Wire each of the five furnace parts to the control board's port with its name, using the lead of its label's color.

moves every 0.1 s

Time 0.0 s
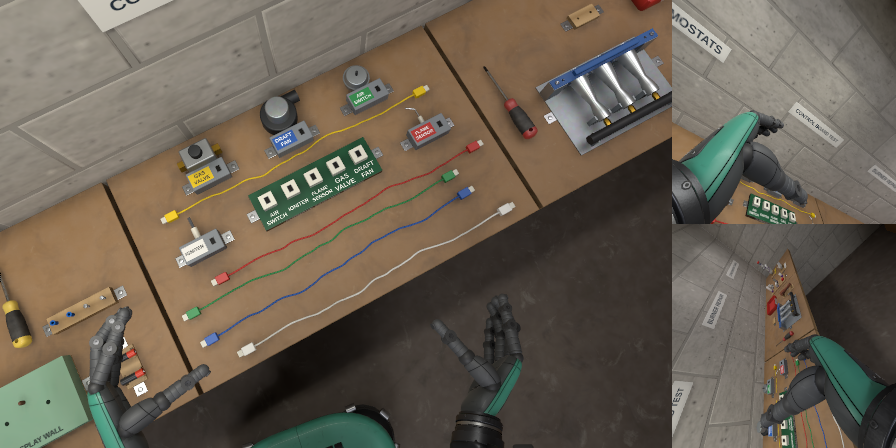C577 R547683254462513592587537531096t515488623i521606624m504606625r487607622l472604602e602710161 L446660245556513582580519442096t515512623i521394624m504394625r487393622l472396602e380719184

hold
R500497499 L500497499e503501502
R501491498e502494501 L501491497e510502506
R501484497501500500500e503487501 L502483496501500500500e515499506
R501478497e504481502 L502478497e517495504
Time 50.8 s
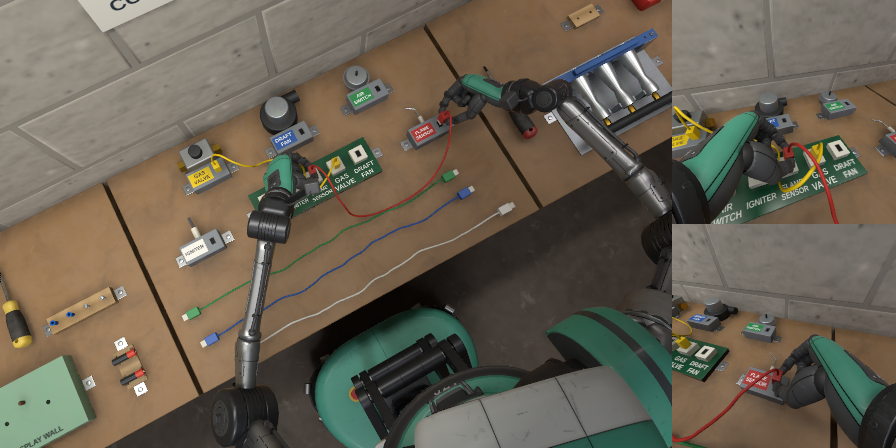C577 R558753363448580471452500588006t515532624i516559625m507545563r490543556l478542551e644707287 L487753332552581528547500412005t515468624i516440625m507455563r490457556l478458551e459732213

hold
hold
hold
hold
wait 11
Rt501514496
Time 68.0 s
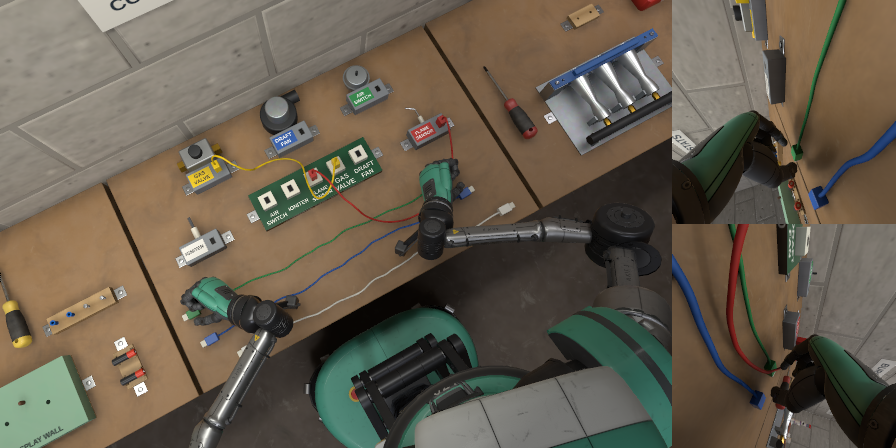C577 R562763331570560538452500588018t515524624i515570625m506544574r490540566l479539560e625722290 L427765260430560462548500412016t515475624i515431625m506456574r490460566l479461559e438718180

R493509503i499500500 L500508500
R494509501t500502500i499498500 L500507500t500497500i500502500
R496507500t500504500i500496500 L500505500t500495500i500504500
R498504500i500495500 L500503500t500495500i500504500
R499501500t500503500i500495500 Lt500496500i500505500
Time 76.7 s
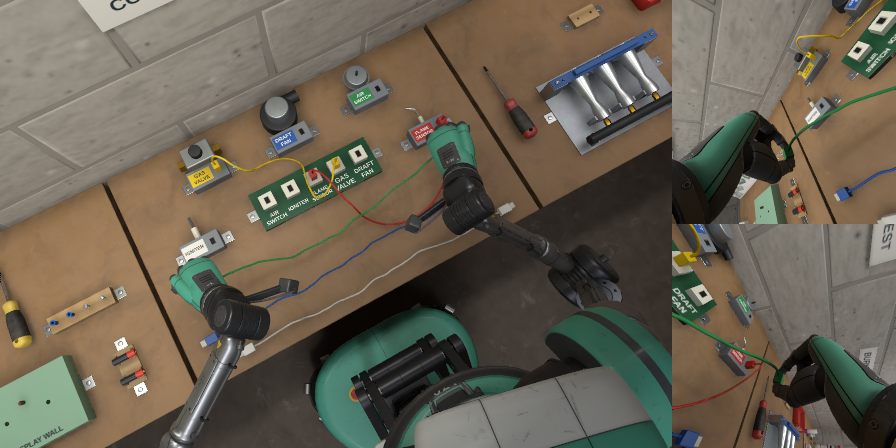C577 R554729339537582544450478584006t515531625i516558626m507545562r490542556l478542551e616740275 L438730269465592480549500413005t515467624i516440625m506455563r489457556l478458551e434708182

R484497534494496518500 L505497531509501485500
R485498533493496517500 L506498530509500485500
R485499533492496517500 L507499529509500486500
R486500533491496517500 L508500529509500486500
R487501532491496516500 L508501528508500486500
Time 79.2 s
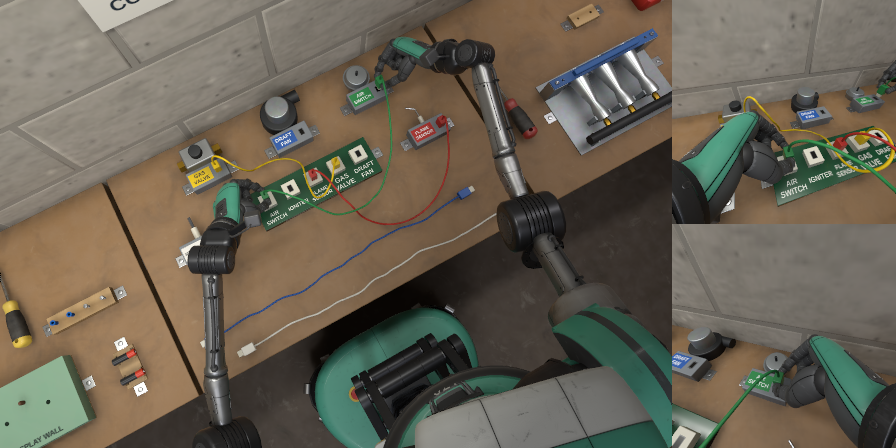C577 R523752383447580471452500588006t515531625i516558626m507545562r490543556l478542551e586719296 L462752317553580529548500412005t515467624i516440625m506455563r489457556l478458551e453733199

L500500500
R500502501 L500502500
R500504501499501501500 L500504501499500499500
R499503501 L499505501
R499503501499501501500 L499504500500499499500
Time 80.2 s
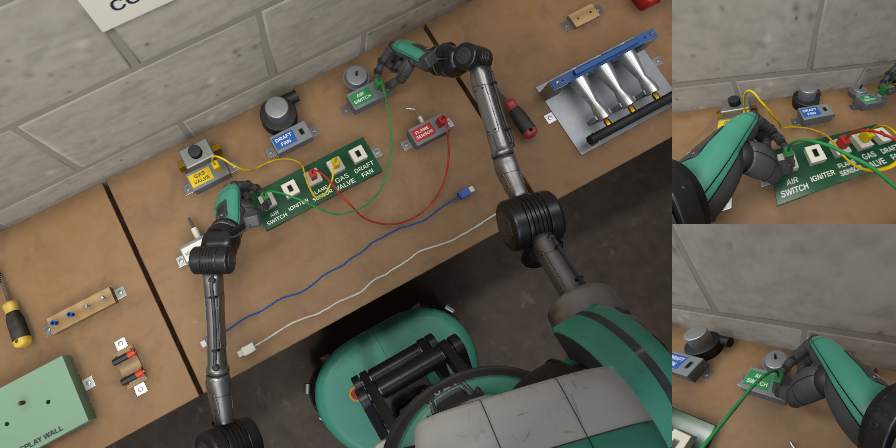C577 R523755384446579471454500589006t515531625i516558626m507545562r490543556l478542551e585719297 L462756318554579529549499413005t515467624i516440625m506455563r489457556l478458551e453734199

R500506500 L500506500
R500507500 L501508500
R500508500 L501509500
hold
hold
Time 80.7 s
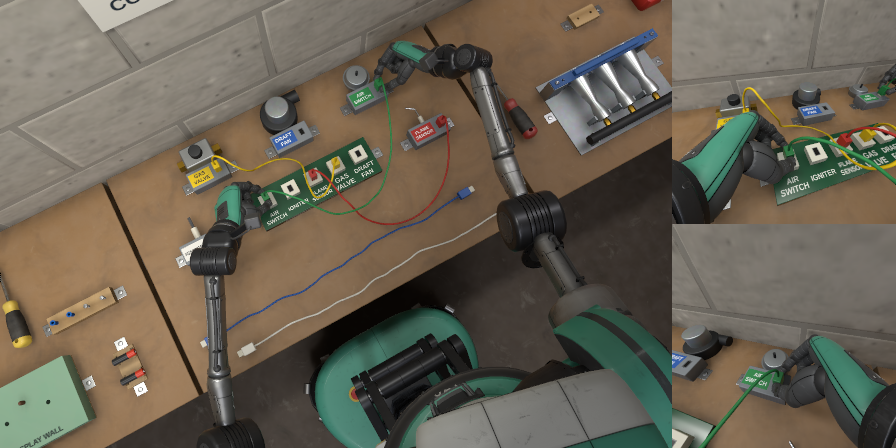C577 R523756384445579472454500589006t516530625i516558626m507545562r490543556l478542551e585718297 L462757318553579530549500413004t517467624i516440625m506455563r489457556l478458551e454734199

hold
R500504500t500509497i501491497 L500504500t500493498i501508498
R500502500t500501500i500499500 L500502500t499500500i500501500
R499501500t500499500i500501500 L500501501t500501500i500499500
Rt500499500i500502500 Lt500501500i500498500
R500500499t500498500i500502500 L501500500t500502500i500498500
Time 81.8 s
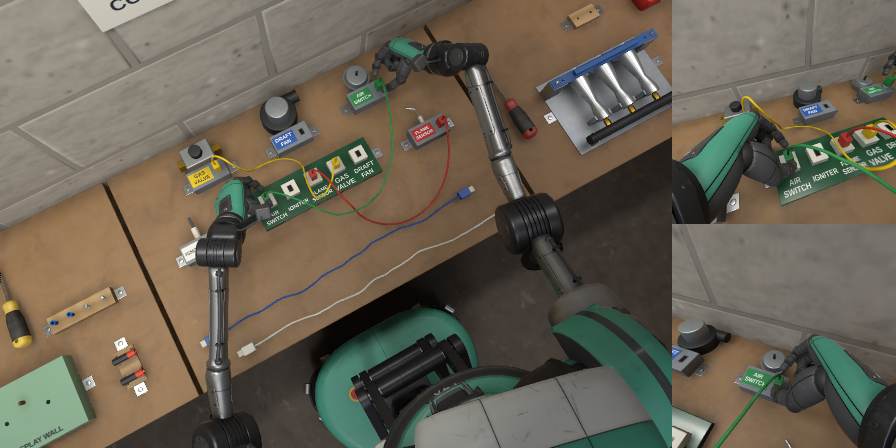C577 R523752383456587477453500588017t515524624i515567625m507545567r490541561l478540554e585720295 L462754318543587523548499412012t516472624i515434626m506456565r490458558l478460553e452731202

R498491498506499488500t499506500r500499505 L503490502494501512500t499495500i500505500
R498494498505499490500t500506500i500494500 L502494501495500510500i500506500
R499497499503499494500t500505500i500495500 L501497500497500506500t499496500i500506500
R499499499t500504500i500495500 L500499500t500496500i501506500
Rt500504500i501494500 Li501506500
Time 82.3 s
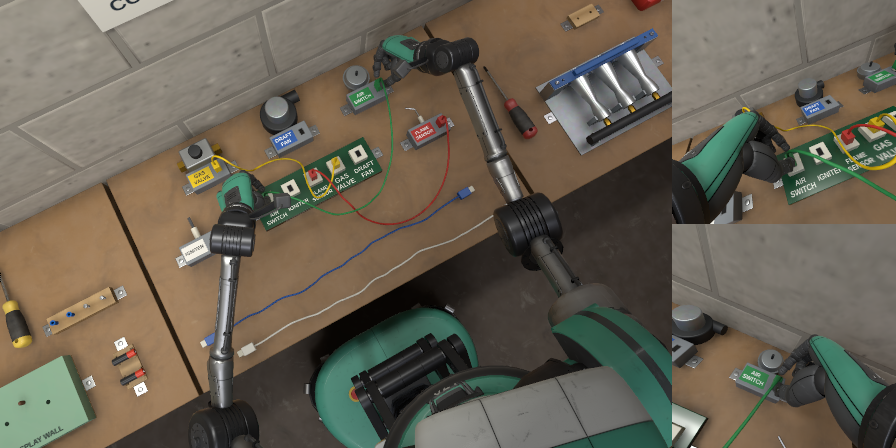C577 R522750383470594483452500588004t515533624i516559626m506544574r490540566l479539560e585720295 L462751318530594516547500412002t515466624i516442626m506456574r490459566l479461560e452729207

Rt500504500i501494500 Lt500496500i501506500
Rt500504500i501494500 Lt500496500i500506499
Rt500505500i500495499 Lt500496500i501506499
Rt500505500i501494499 Lt500495500i501506498
Rt500506500i501494498 Lt500495500
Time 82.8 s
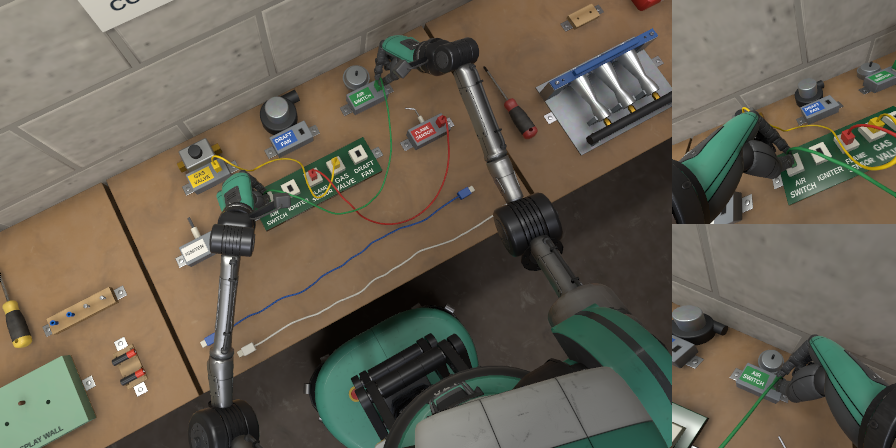C577 R522750383470594483452500588000t515538625i516553626m506544575r490540566l479539560e585720295 L462751319530594516547500412000t515463625i517447626m506456574r490459566l479461560e452729207

Rt500506500 Lt500494499i501506498
Rt500505498
Rt501512496i502487496m500500498r500500498l500501498 Lt501488496i502513496m500500497r500500497l500500498
Rt501518493i503481493m500500497r500500497l501500497 Lt502482493i503519492l501500497
Rt502520492i504480492l501500497 Lt502481492i503520491m500500497r500500497
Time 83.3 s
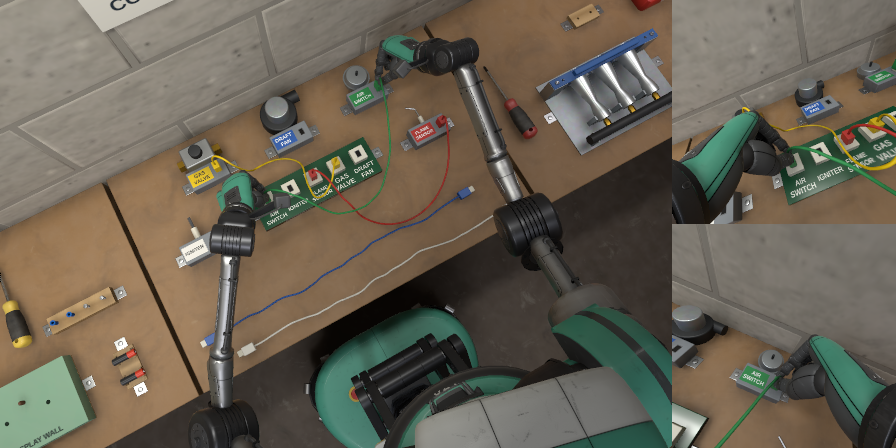C577 R522750383470594483452500588000t516539625i518551626m506544573r490540564l479539558e585720295 L462751319530594516547500412000t515460625i517448626m506456572r490459564l479461558e452729207

Rt501521492i502481492m501500497r500500497l501500497 Lm500500497r500500497l501499497
Rm501500497r500500497 Li502519492m500500497
Rm500500497l500500498 Lm500500497r500500497l500500498
Rm500500497r500500497l500500498 Lm500500497r500499497l500500498
Rm500500497l500500498 Lm500500497l500500498
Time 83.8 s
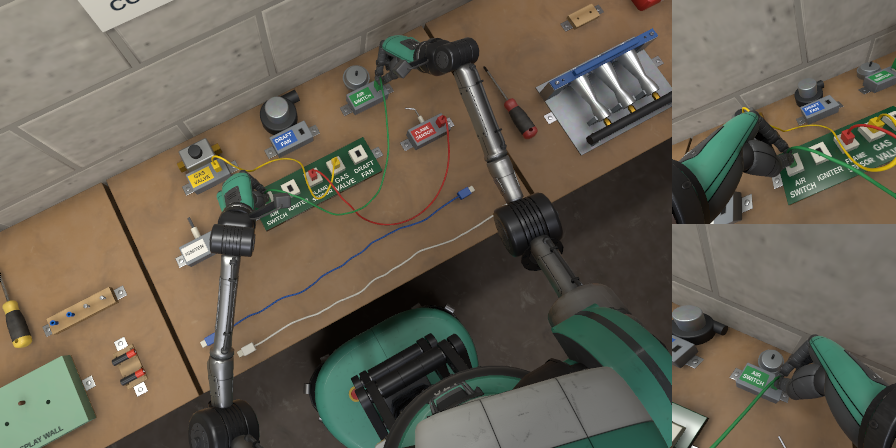C577 R522750383470594483452500588000t515540625i518550625m506544568r491540560l479539554e585720295 L463751319530594516547500412000t515461624i517450625m507456568r490459560l479460554e452729207

Rm500500497r500501497l500501498 Lm500500497r500499497l500499498
Rm500500497l500501498 Lm500500497l500499498
R500500501m500500497r499501498 L500500499r500499498
R500501501m500501498r499501499l500501499 L501500498m500499498l500499499
R500502501m500501498 L501501498r500499499l500499499
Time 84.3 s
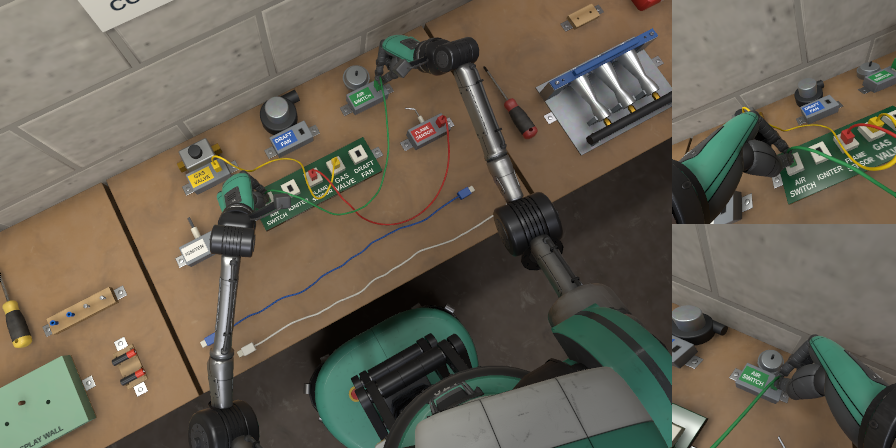C577 R522750383470594483452500588000t515540625i518550625m506544564r490541557l479541552e585720295 L463751318530594516547500412000t515461624i517450625m507456564r490458557l478459552e452729206

R500503500r500502499l500501499 L500502499
R500506500 L499505500
R500509500 L499508501
R500512500 L499511501
R500514499 L498513501
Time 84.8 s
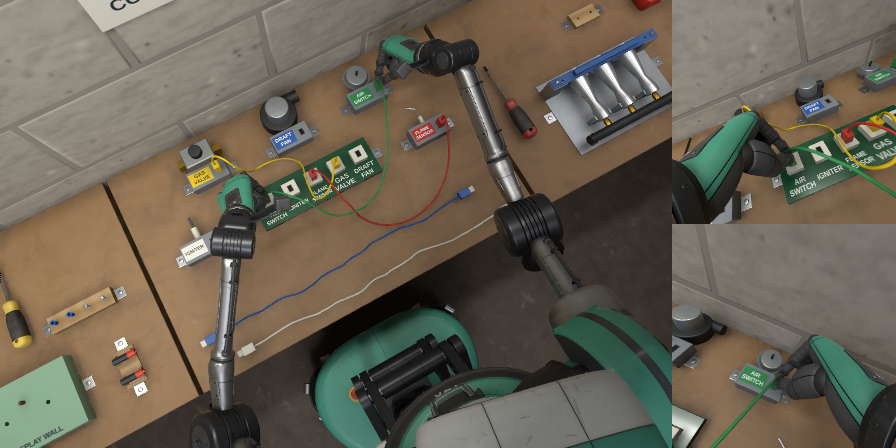C577 R522751383469594484452499588000t516540625i518550625m506545562r490543556l478542551e584720295 L463752318530594517547501412000t515461624i517450625m507455563r490457556l478458551e452729206

R500516500 L498516502
R500519501 L499518502
R500520502t502521492i502482492 L499522502
R500520502 L498524502
R501520502 L499525502
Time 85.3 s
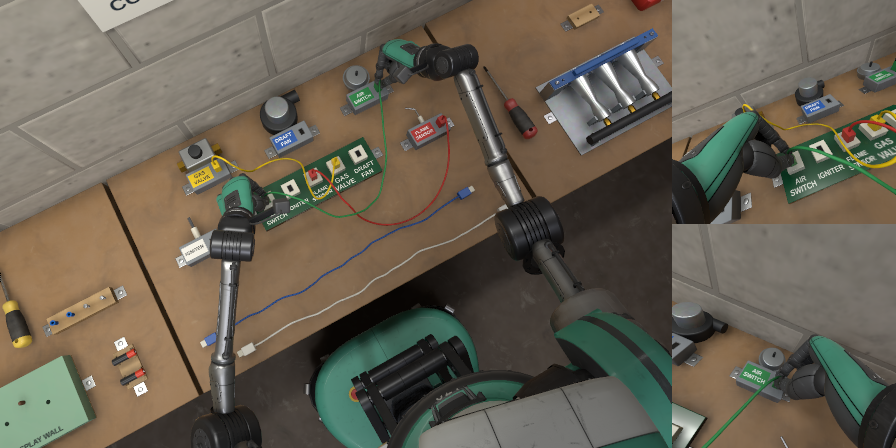C577 R522753383468594485452498588000t515540625i518550625m506545562r490543556l478542551e584721295 L462752318531593519547502412000t515462625i517451625m507455563r490457556l478458551e452729206

hold
hold
L499520504e499501499
L498516505
R501520503 L498516506
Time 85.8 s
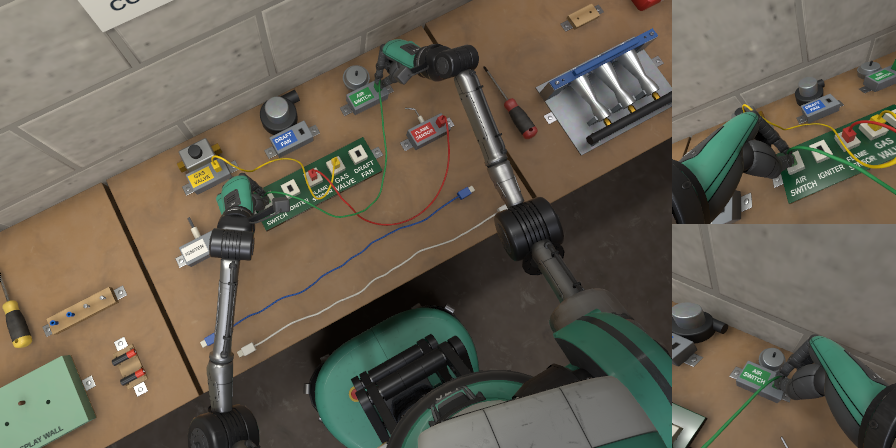C577 R522753383468594485452498588000t515539625i518550625m506545562r490543556l478542551e584721295 L462752318531594518547501412000t515463625i517451625m507455563r490457556l478458551e451729206

L498517506
L499521505
L499522504
L499524502
L499525501
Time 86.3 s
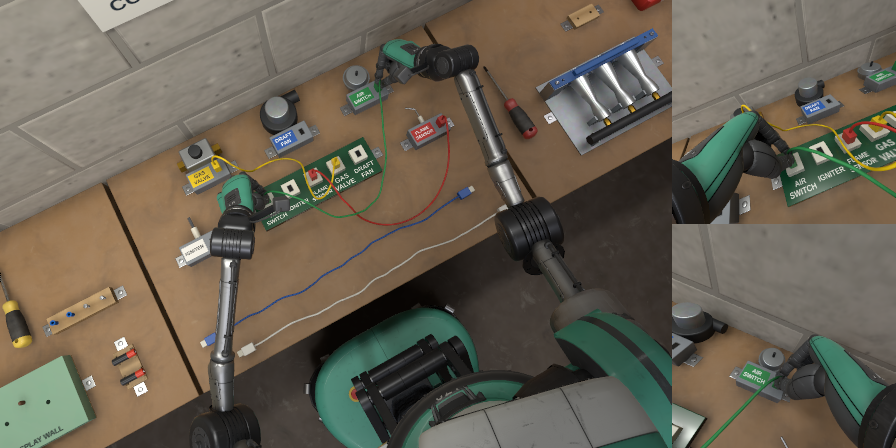C577 R522753383468594485452498588000t515539625i518550625m506545562r490543556l478542551e584721295 L462753319531593519547502412000t515462625i517451625m507455563r490457556l478458551e452729207

Lt502479493
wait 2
R501513502t502518493i502485493m500500501l500500501 L499516501t502482494i503514494m500500501l500501501
R500506502t501506497i500497498m500499505r500498503l501499503 L499508501t501493497i501502498m500501505r500500503l501502502
R500503501t500493499i498511500m500498508r500499505l501498507 L499504501t501506499i499489500m500499507r500502508l501501504
R501499501t500488500i497516500m500500506r500498506l500499505 L499499501t500511500i498485500m500501509r500501506l501501505
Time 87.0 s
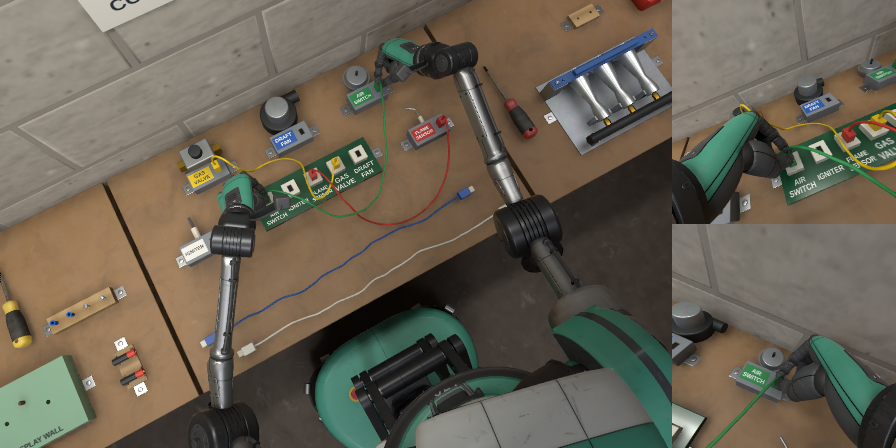C577 R522753383469594484452500588000t514539624i517550624m506544567r490541559l479540554e585721295 L462753319531594516547500412000t515461624i517448625m507456567r490458560l478460553e451729206

R504491501502500501500t501487501i497518501m500500506l500499503 L496489499t500513500i498484500m500501507r500501503
R507480502506500502500t500492501i497516501m500500502r500500502l500500502 L494480497501500501500t499510500i499491500r500500502
R510474501510500503500t500498500i499504500m500500502r500500502 L492473493503500502500t500503500i500498500r500500502l500500502
R511471499514501503500t500499500m500500502r500500502l500500502 L491471491505500503500t500502501i500497501
R511474496516501500500t500497499i501500500r500500502 L491475488507500504500t500501500r500500502l500500502
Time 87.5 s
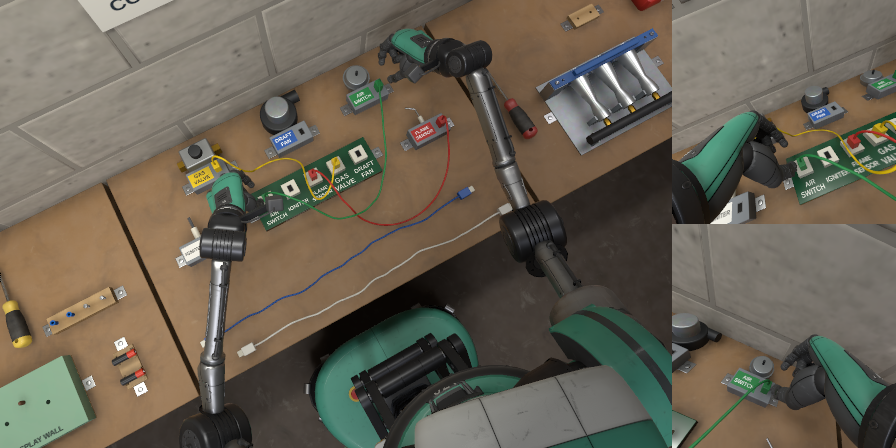C577 R526742384466594497453486587014t515527625i515568625m507544573r490541564l478540558e589726292 L459743316528594520548505412014t515474624i515433625m507457574r490459565l478460558e448726204

R510479493516502495500t500497500r500500502 L493481486508500505500r500501501
R510483488515503491500i500501500 L492484483509500507500t500501500r500501501
R510486483514503489500 L493487481509499509500l500501501
R511488479512504488500 L494489477507498513500
R512490476510504487500 L495491474504497516500
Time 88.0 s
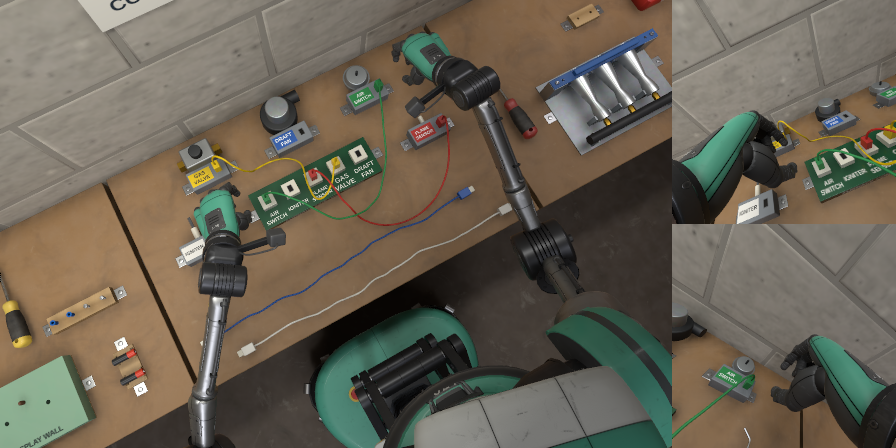C577 R533733378481595525454469583017t515524625i515569625m507544574r490541566l478540559e597734285 L454734307512593535546525415017t515476624i515431626m507457574r490460566l478461560e444726191

R513493473508504486500 L495493472502496517500l501500500
R514495471507505484500 L495495470501495517500
R515497469506505484500 L495497468499493517500
R516499468505504483500 L494499467497493517500
R516502467503504483500 L494501467494492516500e494490483
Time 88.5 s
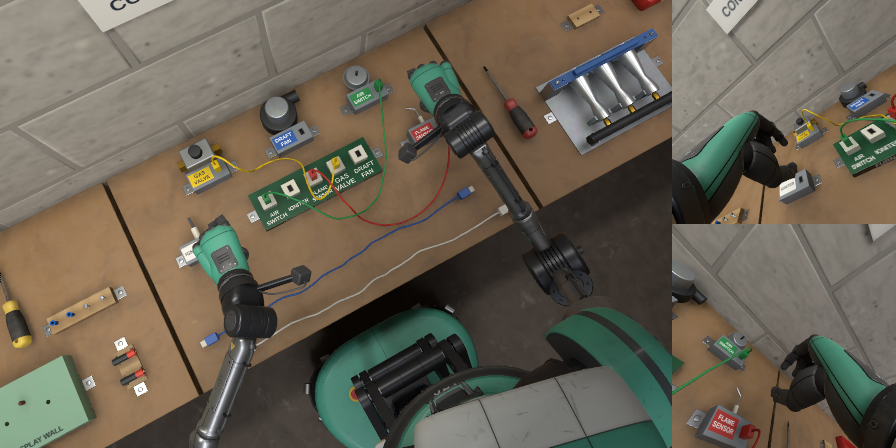C577 R542730363510592538452471583017t515524625i515570625m507544574r490541566l478540559e604739280 L450731291479591535544541420017t515476624i515431626m507457574r490460566l479461560e442723178

R516503466502504483500 L494503467492492515500
R517505467502504483500 L493505468490492514500
R517507468502503483500 L493507469488492513500
R516509470501503483500 L493508470487492512500
R516510471500503484500 L493510471486493511500
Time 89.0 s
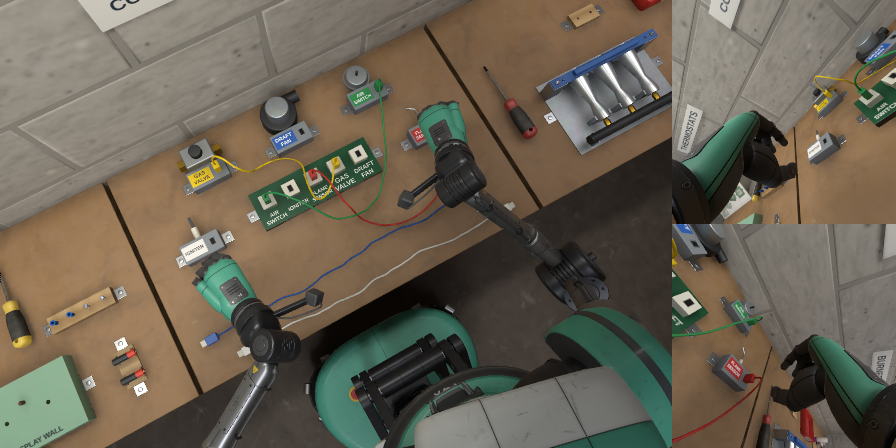C577 R552732346539582542450481585017t515524625i515570625m507544574r490541566l478540559e612741276 L445733273453587515545538419017t515476624i515431626m507457574r490460566l479461560e440719172

R515512473500502485500 L493511472484493510500
R515513474500502486500 L492513474483494509500
R514515476500502487500 L493514476483495508500
R514517477501501487500 L493516477483495507500
R513518479501500488500 L493518478483496507500
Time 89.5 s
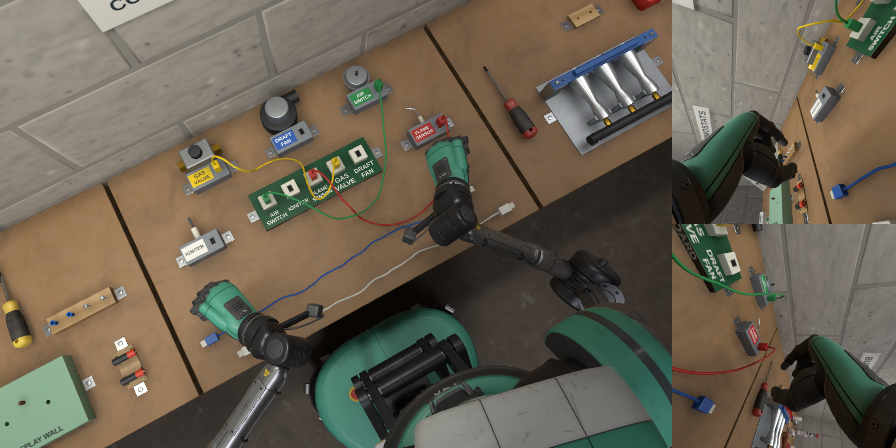C577 R560739332559569542449492586017t515524625i515570625m507544574r490541566l478540559e619741271 L441740258439578485549521415017t515476624i515431626m507457574r490460566l479461560e439718172

R513520480500501489500e516498493 L494521480483497507500
R512523482499501491500 L494523482483498507500
R511525485499500494500 L495525484485498506500
R508527488499500497500 L496527487488499505500
R506526491499500498500 L497527491491500503500
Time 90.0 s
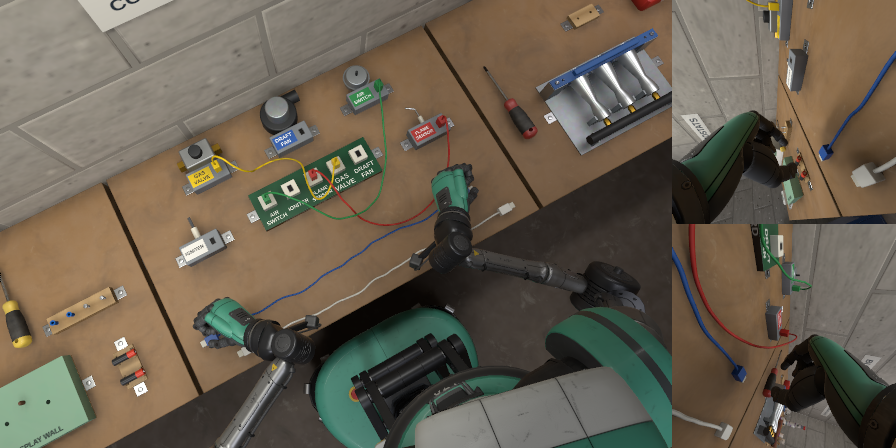C577 R567751323568560541449499586017t515524625i515570625m507544574r490541566l478540559e627741266 L438752248432563463550503414017t515476624i515431626m507457574r490460566l479461560e441720171

R504522495 L498524495495500501500
R502517498499500500500 L499518498498500500500
R500510499 L500509499
R500504500
L500500500
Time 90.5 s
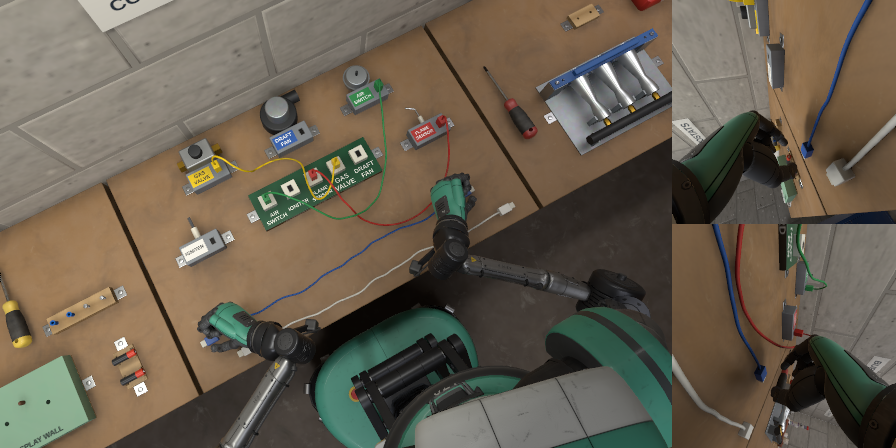C577 R568759322569560541449500586017t515524625i515570625m507544574r490541566l478540559e629741263 L437760246431560460550500414017t515476624i515431626m507457574r490460566l479461560e442721171

hold
R500500500 L500501500
R500506501500501500500 L500507500e499500502
R501514501500502500500 L500514500
R501516500 L499516500
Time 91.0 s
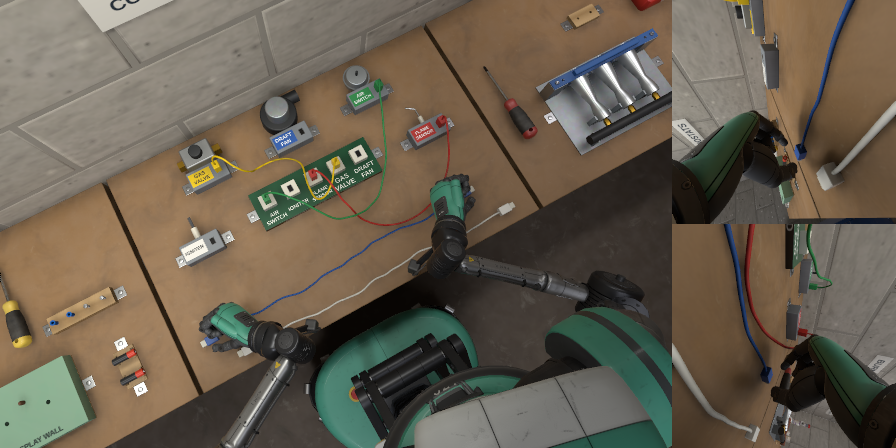C577 R568763322570560539451500587017t515524625i515570625m507544574r490541566l478540559e629742263 L437764247431560460550499414017t515476624i515431626m507457574r490460566l479461560e442722171

R500515500t500504500i500498500 L500514500t500497500i500504500
R500512500t500506500i500496500 L500511499500499500500t500495500i500506500
R501509500t500506500i500496500 L500509499t500495500i500507500
R500504500t500505500i500496500 L500505500t500495500i500507500
Rt500505500i500496500 Lt500496500i501507500
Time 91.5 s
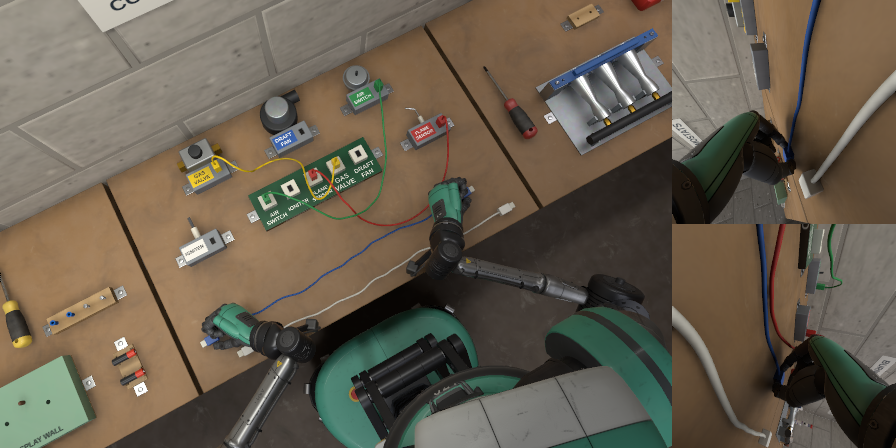C577 R568767322569560539451500587008t515531625i515565625m507544574r490541566l478540559e629743261 L437768246431560459551500414007t515470625i515438626m507457574r490460566l479461560e443724171

Rt500505500i500496500 Lt500496500i501508499
Rt500505500i500495500 Lt500499500i501505499
Rt500504499 Lt501493498i502509497m500500499r500500499l500500499
Rt501511497i502489497m500500498r500500498l501500499 Lt501487496i502514495m500500497r500500497l500500497
Rt502517495i503484495m500500497r500500497l501500497 Lt502484495i503516494
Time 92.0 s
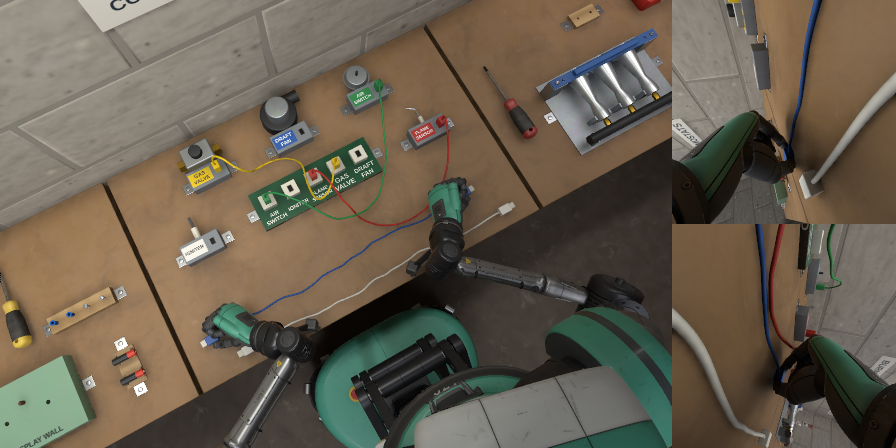C577 R568767322569560539451500587004t515534625i515563626m507544573r490541565l479540559e629743261 L437768246431560459551500414005t515469624i516441626m507457572r490460564l479461558e443724171

Rt502517494i503483494m500500497 Lm500500497r500500497l501500497
Rm500500497r500500497l501500497 Li503517494m500500497r500500497l501499498
Rm500500497r500500497 Lm500500497r500500497l501499498
R500498500t501517494m500500497l500500498 L500499500m500500497r500500497l500500498
R500489500i503483494m500500497r500500497l500500498 L501489501500500500500t501484495i503518494m500500497r500500497l500500498
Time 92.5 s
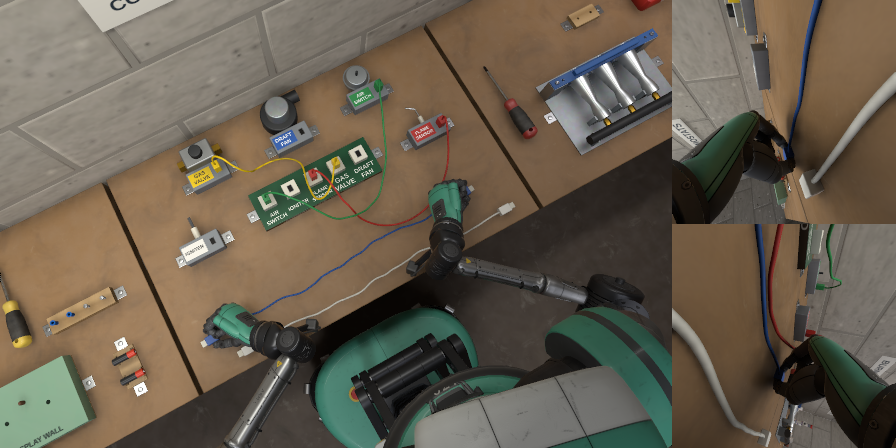C577 R568767322569560539451500587003t515535625i516562626m507544568r490540561l479540555e629743261 L437768246432560459551499414005t515468624i516441626m507456568r490460560l479460554e443724171

R498477501501500500500 L501477503t501486496i502515495m500500497l500500498
R495465502502500501500m500500497r500501497l500501498e493498511 L503465509502500501500t501491498i502511497m500500497r500499498l500499498
R491459503502500502500e488498514 L507459517503500501500t501492498i502509497m500500497
R487458505501500506500m500500497l500501498e483500514 L510457526506500498500m500499498l500499499
R484461507500500510500m500501498r499501499e481502512 L512460533509501495500i501509497r499498499
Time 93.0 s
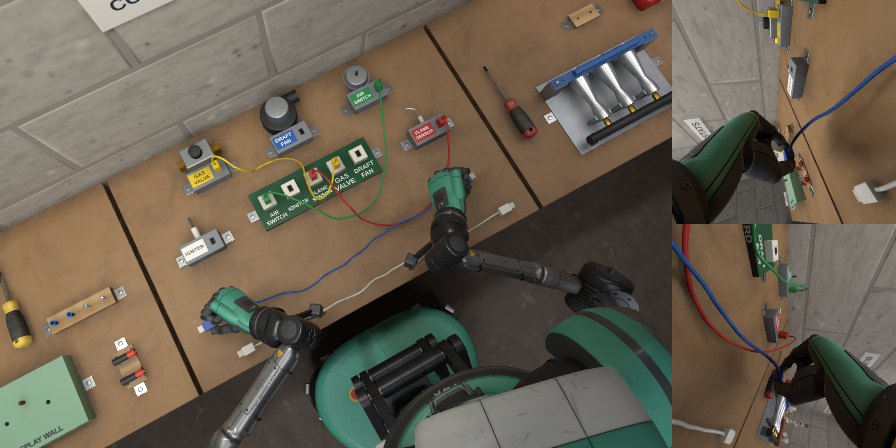C577 R563747324565564541450495587003t514535624i517562626m507544564r491541557l479541552e624742266 L440748255432564464551505414006t515469625i516441626m507456564r490459558l479459552e442724178

R482466509500500513500 L514466539511501493500
R480471510499499516500 L516471542513502491500
R480476510498498517500m500500499r500501499l500501499 L516476545514502489500
R479480511498498518500 L516480546514503489500t501490497e511505533
R479484511497498518500 L516484547514503488500e511504532
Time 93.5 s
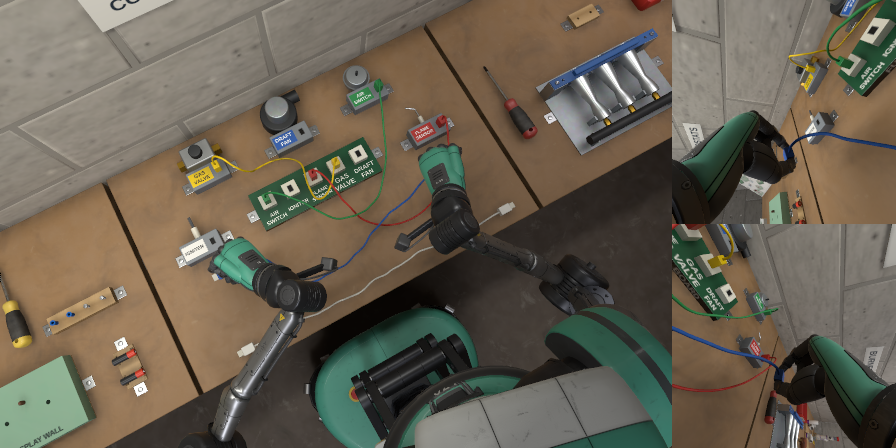C577 R552734329542582540452483586004t514535624i517562626m507545563r490543556l478542551e614744270 L449735280445582483550516415006t515469624i516441626m507455564r490458557l478459552e447728196

R479487512496497518500 L516487547514504487500t502489497i502511497
R479490512496496518500 L516490548513504487500t502487497i502513496r500499499
R479491512495496518500 L515491548513505486500t502486496i502515495m500500499
R481494513494496517500 L514494547512505485500t502484495i502516494l500499499
R481497513493496517500 L514497546512505485500t502483494i503518493
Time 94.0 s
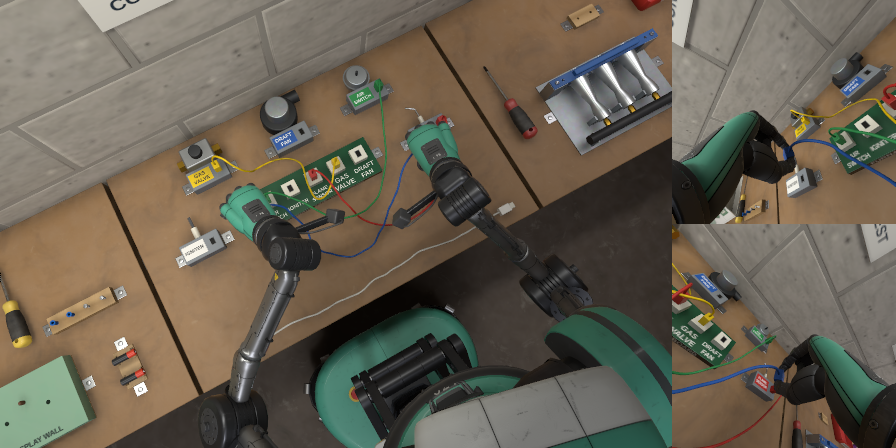C577 R539730336511594532453476585003t514535624i517562626m507545562r490543556l478542551e604745270 L458731306468594506548522415005t515469624i516441626m507455563r490457556l478458551e455730211

R481499512492496517500 L513500545511505485500
R482500512491496516500 L512502544510505484500i503517494
R483502512490496516500 L512503543508505483500
R484504512489496515500e490499501 L511505541507505483500
R485507512489496515500e499496507 L510507538507504482500
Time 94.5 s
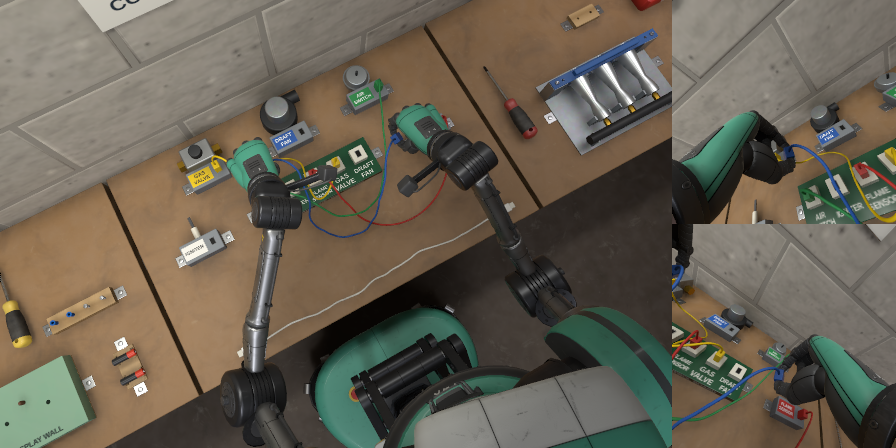C577 R528732341481597514453479586003t514535624i517562626m507545562r490543556l478542551e597745270 L466732330498598522547520414005t515468624i516441626m507455563r490457556l478458551e463729223

R486508512488496514500e501495508 L509509536507504482500e505492512
R487511510487497513500e496497504 L507512533505503482500e499489511
R488512509486498513500e498497504 L506513530504503482500e498488510
R489515508486498513500t503517494e503497505 L506517526504503481500e497489508
R490516508486498512500e500498503 L505518524504502481500e497489508
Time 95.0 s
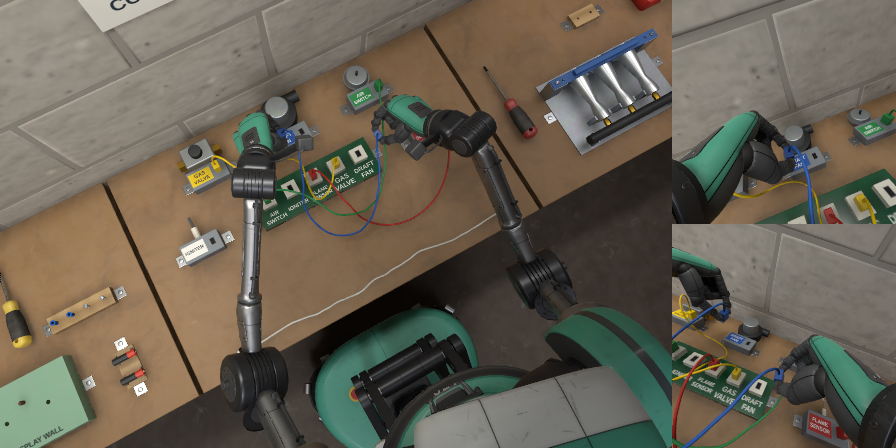C577 R521738346458590488452489587003t514535624i517562626m507545562r490543556l478542551e597743274 L472739347532590528547510412005t515468624i516441626m507455563r490457556l478458551e465723229

R490519506486499511500e495501499 L505521521503501482500e503493509
R489521503487500510500e497501499 L506523519502501484500e509497510
R488522500490500507500e503500500 L509524516501500488500
R487521498494500504500e501500499 L511523513499499493500
R488517496497500501500 L511518510499499496500
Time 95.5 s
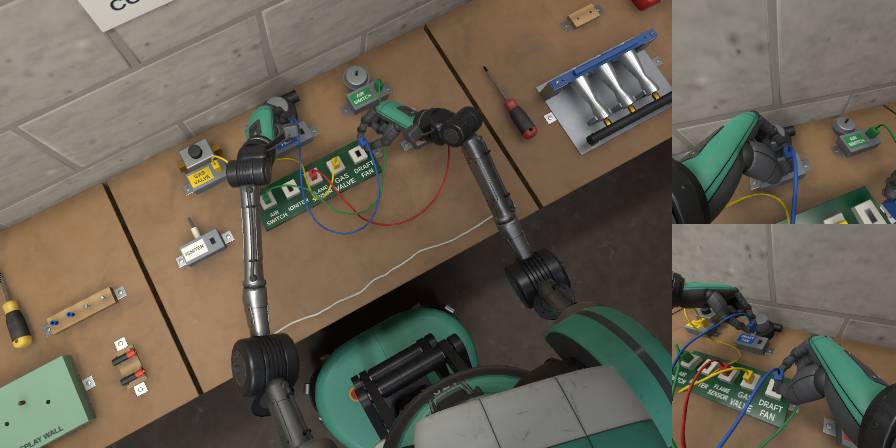C577 R514749346447580471452500588003t514535624i517562626m507545562r490543556l478542551e596743274 L478750356552581529548501412005t515468624i516441626m507455563r490457556l478458551e469720235

R490513495 L509513507t502485496i502516494
R494507496 L505507503500500500500t502490497i501511496
Lt502492498i501509497
Li501508498m500500501l500501501
Lr500500501
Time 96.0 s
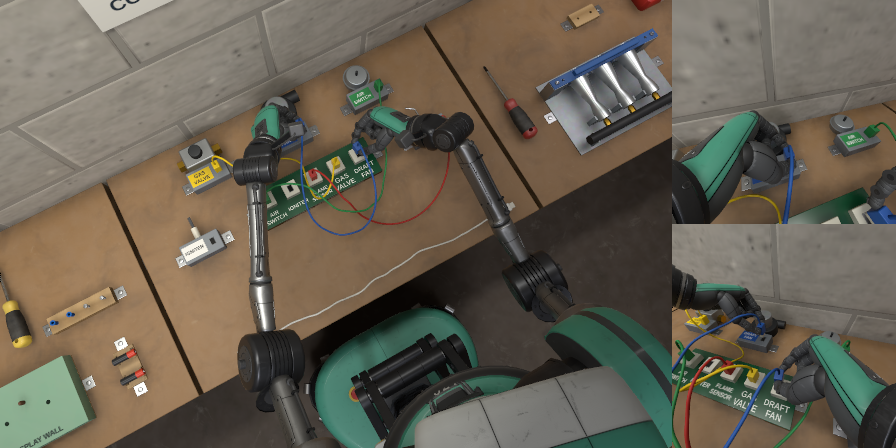C577 R512751344448580471452500588003t514535624i517562626m507545562r490543556l478542551e595744273 L480752357552580529548500412006t516469624i516441626m507455563r490457556l478458551e472720237

Lt501491498
hold
hold
hold
R501502500499504500500 L500502500500500501500
R502503499498507500500e506502498 L500504500501501501500
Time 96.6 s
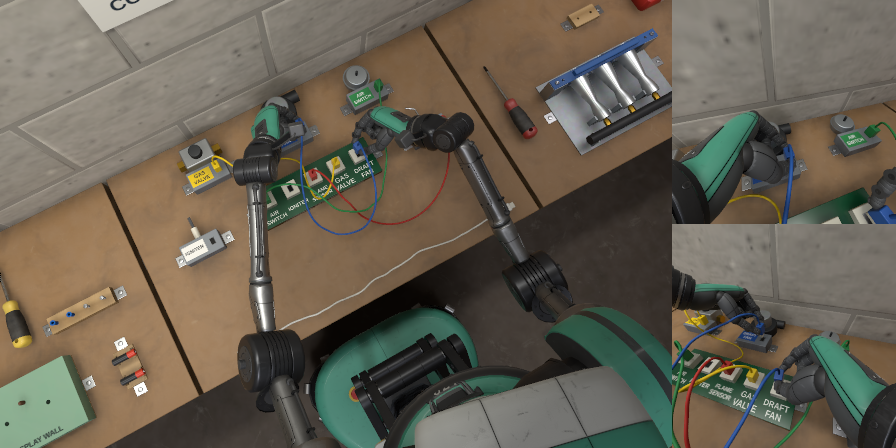C577 R512752345447580472454501589003t514535624i517562626m507545562r490543556l478542551e595744272 L480753357552581529548500412006t516469625i515440626m507455564r490457557l478459552e472720237

R502504499497507499500 L501504499501501501500
R502503499498506499500e508500501 L500503499
L500502500500500501500
R501500500499501500500
R500500500
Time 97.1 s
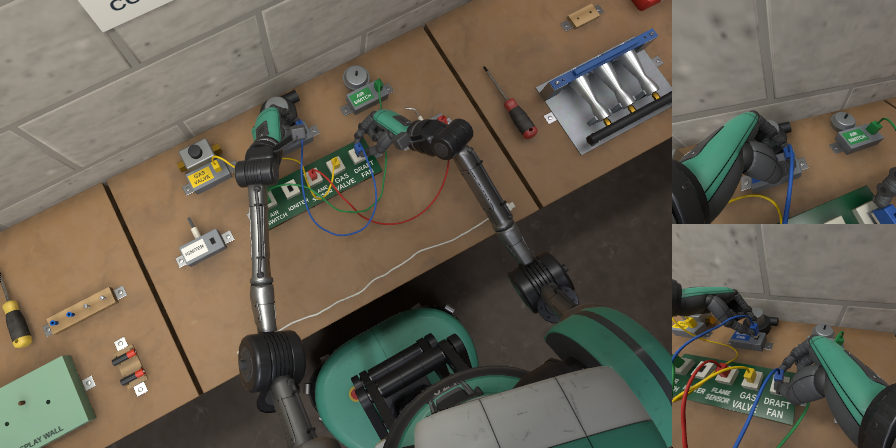C577 R513753344446580474462504592003t514535624i517562626m507545562r490543556l478542551e598744272 L480754357551581529547502412006t516469625i515440626m507455564r490457557l478459552e472721237

hold
hold
L500499499501500500500
L500499499501501501500
R500500499 L500500499t500492498i502509497r500501500
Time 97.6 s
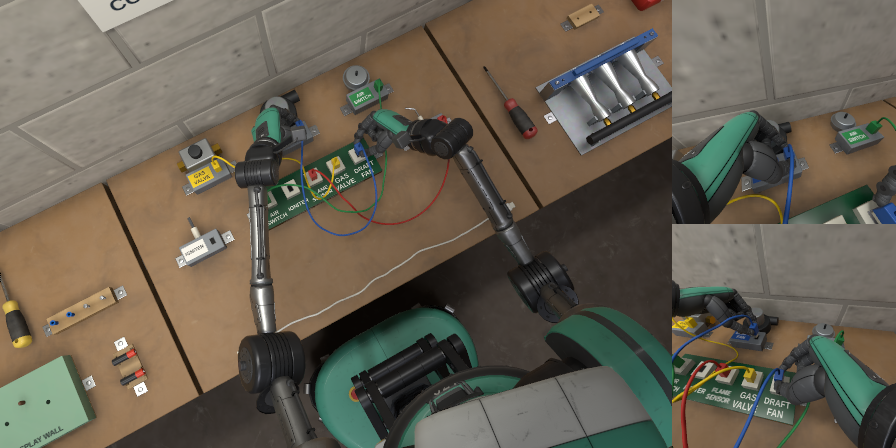C577 R512753344446580473462504592003t514535624i517562626m507545562r490543556l478542551e598744272 L480754357550581529546503411006t516469625i515440626m507455564r490457557l478459552e472721236

R500501499 L501501500
R500502500 L501502500
R500503500 L500503500
R500504500 L500503500
R500505500 L500503499
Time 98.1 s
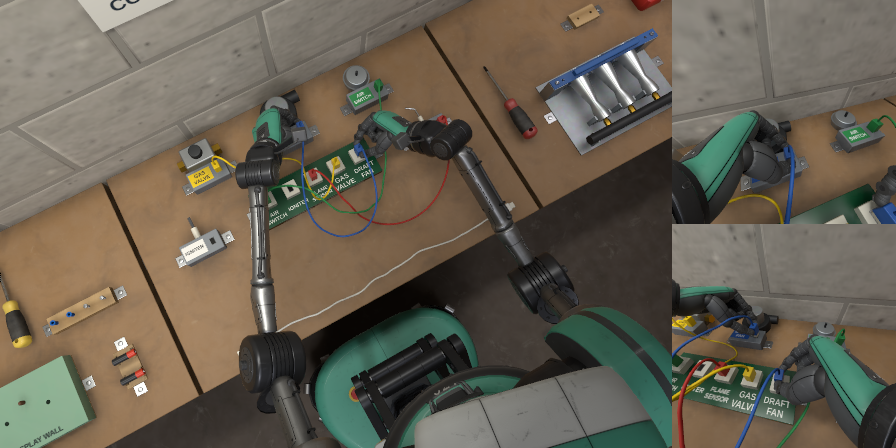C577 R512755344446580474462504592003t514535624i517562626m507545562r490543556l478542551e598745272 L480756357551581529546503411006t515469625i516441626m507455564r490458557l478459552e472721237

R500505500 L500504499
R500506499 L500504500
R500508499500501499500 L500505500500500500500t501491497i501510497l501500500
R500508500 Lt501489497i501511497r500499500
R500507500 L499505500t501487496i501512496m500500499r500499499
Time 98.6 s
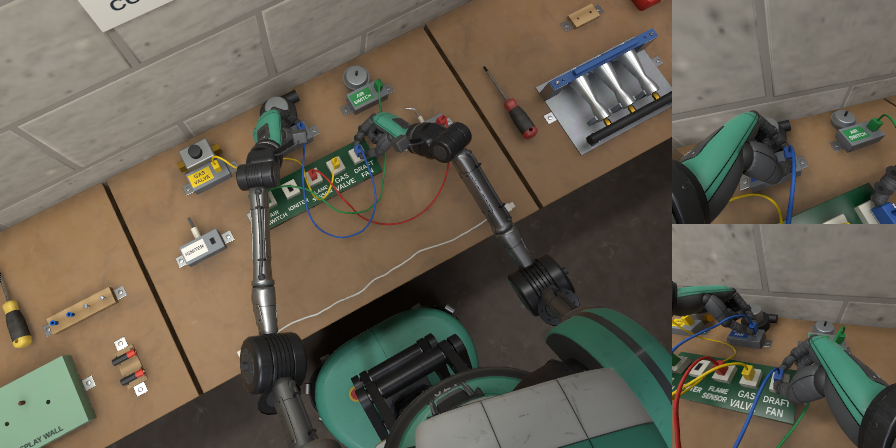C577 R512756344445580475462504593003t515535624i517562626m507545562r490543556l478542551e598745271 L480756357551581530546504411006t516469624i516441626m507455564r490457557l478459552e473721236

R500506500 Lt501486496i502514495
Lt500484495i502515494l500499499
Lt501482495i503517494
hold
Lt501479493i503520492
